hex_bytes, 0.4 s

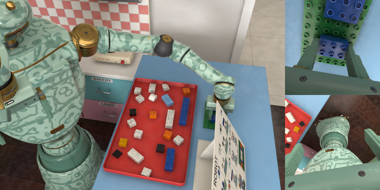R -315 490 375, 0 100 0, -80 0 -60, 110. L 281 938 723, 0 100 0, 97 0 -23, 46. Base. Camera 964, -4 73 69, 100 6 0

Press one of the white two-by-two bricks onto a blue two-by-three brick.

8008008008008008000007FC8017F380A8097FE7A9800800800
